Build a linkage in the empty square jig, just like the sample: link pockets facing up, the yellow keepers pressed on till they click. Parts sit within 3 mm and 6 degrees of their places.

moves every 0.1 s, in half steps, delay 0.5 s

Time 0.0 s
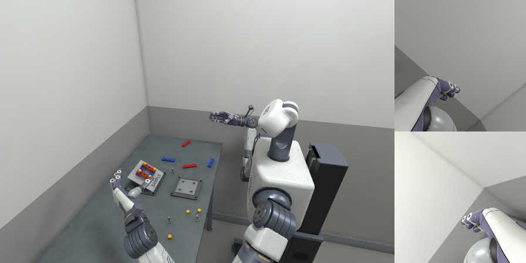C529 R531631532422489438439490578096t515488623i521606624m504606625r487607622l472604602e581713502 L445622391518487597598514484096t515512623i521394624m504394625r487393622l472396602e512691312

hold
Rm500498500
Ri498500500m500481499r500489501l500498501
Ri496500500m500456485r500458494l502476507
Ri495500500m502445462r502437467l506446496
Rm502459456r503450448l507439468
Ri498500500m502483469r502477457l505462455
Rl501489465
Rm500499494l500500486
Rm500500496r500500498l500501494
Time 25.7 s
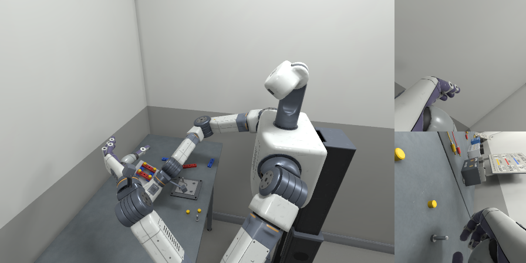C529 R436683404440579507472486405009t518530607i518564608m506544574r490540566l479539560e508630495 L445590391518487597598514484096t515512623i521394624m504394625r487393622l472396602e512659313

R498504498
R495510497
R496518499
R498528500
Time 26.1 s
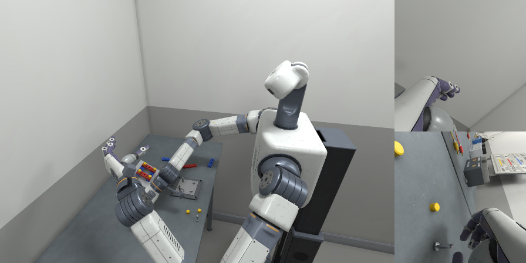C529 R436685403439579507472486405009t518530607i518564608m506544574r490540566l479539560e508631494 L445590391518487597598514483096t515512623i521394624m504394625r487393622l472396602e512659313

R500528500
R500520500
R500510500
hold
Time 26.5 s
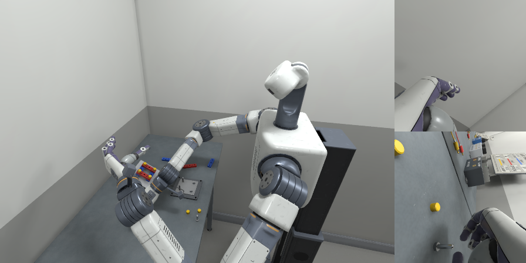C529 R435687402439579507472486405009t518530607i518564608m506544574r490540566l479539560e508633493 L445590391518487597598514483096t515512623i521394624m504394625r487393622l472396602e512659313

hold
Rt500505500i501495500
hold
Ri500495500
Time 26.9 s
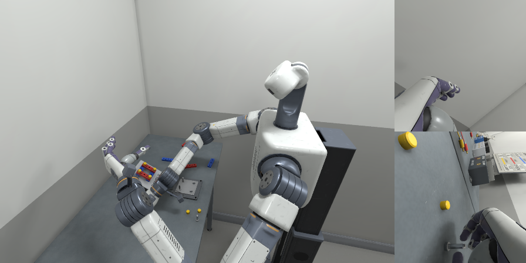C529 R435691402439579507472486405009t518530607i518564608m506544574r490540566l479539560e509636492 L445590391518487597598514483096t515512623i521394624m504394625r487393622l472396602e512659313

Ri500495500
Rt500501500
Rt500502500i500498500
Rt500503500
Rt500500499i500498499l500500499
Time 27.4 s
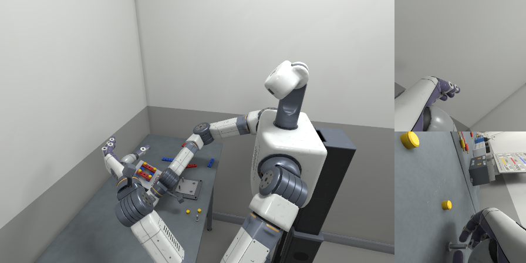C529 R435692402439579507472486405003t518534607i519560608m506544574r490540566l479539560e509636492 L445590391518487597598514483096t515512623i521394624m504394625r487393622l472396602e512659313

Rt500502498i501495498m500500498r500500497l500500498
Rm500500497l501500497
R500496500t500504498i501495498m500500497r500500497
R502478502500498500500m500500497r500500497l501501497
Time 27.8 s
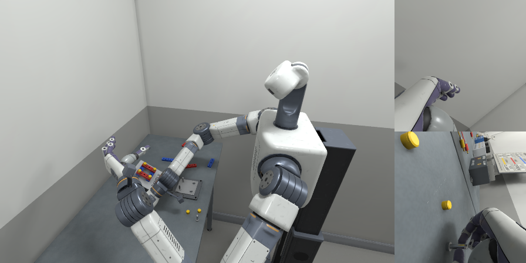C529 R435692402439579507472486405000t518536607i518557608m506544574r490540566l479539560e509636492 L445590391518487597598514483096t515512623i521394624m504394625r487393622l472396602e512659313

R512462508m500500497r500500497
R535464527m500500497r500500497l500500498
R561476547500498500500i500497499m500500497r500500497l500500498
R575490560t500502499m500500497l500500498
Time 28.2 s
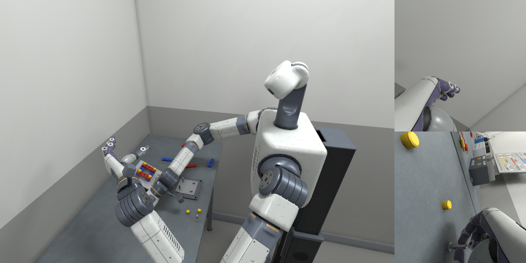C529 R435691402439579507472486405000t518536606i519554607m506544571r490540563l479539557e509635492 L445590391518487597598514483096t515512623i521394624m504394625r487393622l472396602e512659313

R580496564500498500500i500498499r500501498l500501499
R579500562500498500500t501502499e551502577
R579502560500496500500m500500501r499501500
R579502560t500501499i500499499m500500502r499501501l500500501
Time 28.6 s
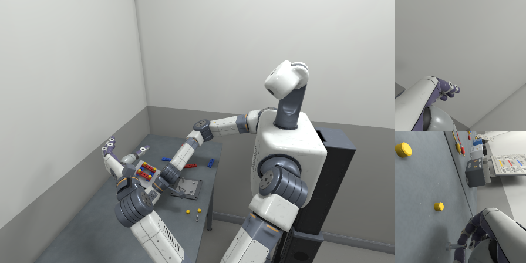C529 R442685408439579506473486405000t517536606i519554607m506544567r490540560l479539554e512633501 L445590391518487597598514484096t515512623i521394624m504394625r487393622l472396602e512659313

R581502561t500501500r500500502
R582502563500498498500t500502499m500500502l500500502
R582502563500496498500t500503499i500497499l501500501
R577502560m500501500r500501500l501500500
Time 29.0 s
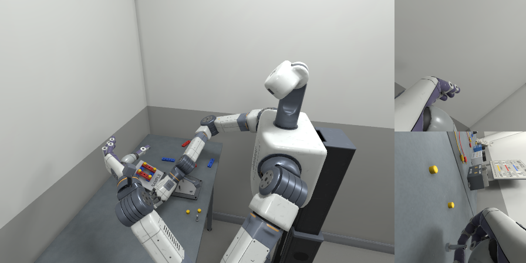C529 R459684421438579504475486404000t518536606i519554608m506544566r490541558l479540553e523634518 L445590391518487597598514483096t515512623i521394624m504394625r487393622l472396602e512659312

R572506555502498500500m500500499r500501499l500500499
R556514541
R537520528500498500500m500500499
R516514513t501502499
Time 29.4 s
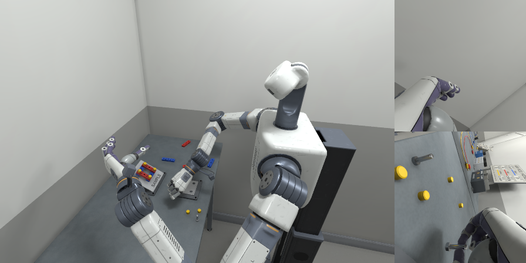C529 R475684433439579503476485404000t518535606i519555608m506544568r490541560l478540555e539633532 L445590391518487597598514483096t515512623i521394624m504394625r487393622l472396602e512659312

Ri500498499m500500501r500500501
Rt500501500l501500501
Rm500500502r500499501
R500500500r500499501
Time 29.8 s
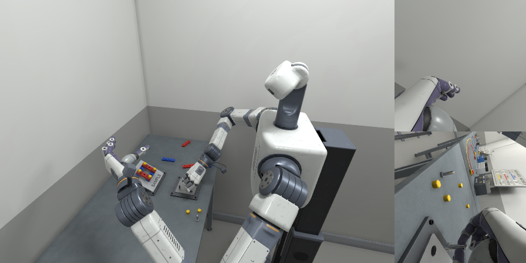C529 R489686443438579503478486403000t518536606i519554608m507544567r490542559l478540554e554632540 L446589391518487597598514483096t515512623i521394624m504394625r487393622l472396602e512659312

R500502500m500500502l500500501
R500504500i500499499r500500501
R500506500l500500501
Rm500500501r500500501
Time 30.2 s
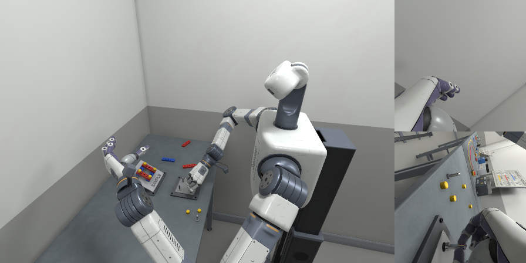C529 R490687444439579502478486403000t518535607i519554608m507544568r490542560l479540555e554632541 L445590391518487597598514483096t515512623i521394624m504394625r487393622l472396602e512659312

R500504500
R500506500t500503499
Ri501498499m500500499
Rt501503499r500500499l500500499
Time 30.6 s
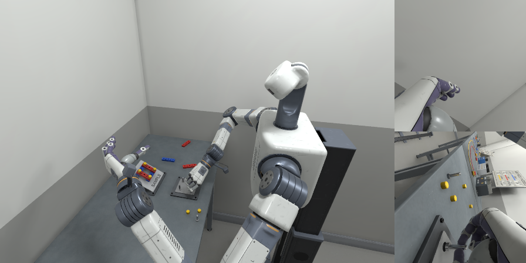C529 R490688444439579502478486403000t518535607i519555608m507544569r490541562l479540556e555633540 L445590391518487597598514483096t515512623i521394624m504394625r487393622l472396602e512659312

Ri500497499m500500498
Rr499500498
Rt501502499
R500496500i500498499
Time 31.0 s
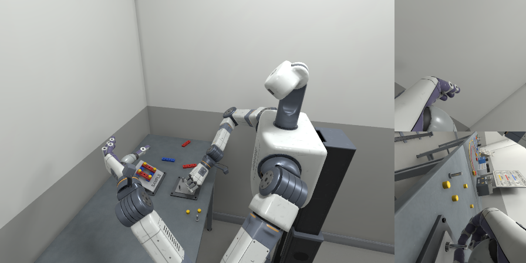C529 R490689444438579502478486403000t517536606i519555608m507544570r490541562l479540556e555633540 L445590391518487597598514483096t515512623i521394624m504394625r487393622l472396602e512659312

R500492500
R500492500t500502499r500500501
Rt500501499m500500501
Rl501500501
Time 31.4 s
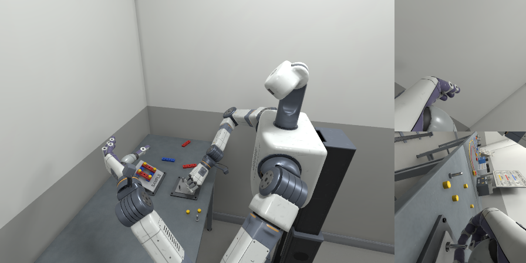C529 R490689444439579502478486403000t518536606i519554608m507544568r490541560l478540555e555633540 L445590391518487597598514483096t515512623i521394624m504394625r487393622l472396602e512659312

hold
Rt500503499
R500502502
R500504502
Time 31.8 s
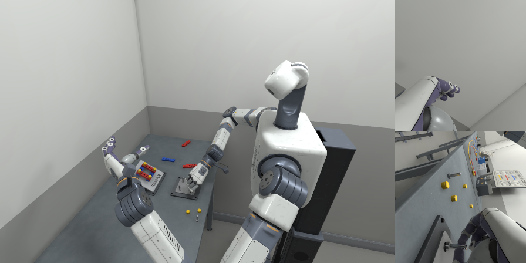C529 R490687444439579502478486403000t518535606i519554608m507544568r490541561l478540555e555633541 L445590391518487597598514483096t515512623i521394624m504394625r487393622l472396602e512659312

R500504502t501502499l500500499
R500504500
R500504500
R500506500e494496499
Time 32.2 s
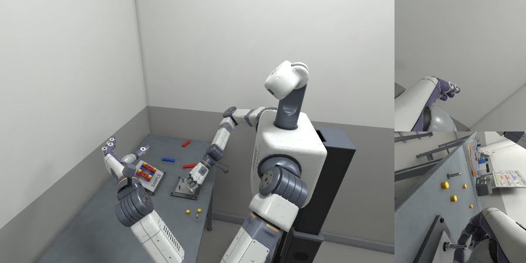C529 R490688444439579502478486403000t518535606i519554608m507543569r490541561l479540556e555633541 L445590391518487597598514483096t515512623i521394624m504394625r487393622l472396602e512659312

Re494494499
hold
hold
hold
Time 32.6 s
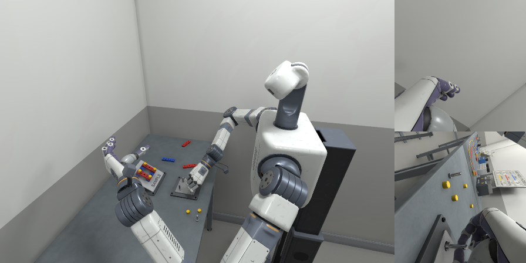C529 R490688444438579502478486403000t518535606i519554608m507543569r490541561l478540555e555633541 L445590391518487597598514483096t515512623i521394624m504394625r487393622l472396602e512659312

R502502500t500501500i500499500
Rt499500500i500499500
R500502500t500498500i500502500
R498498500t500495501i499504500
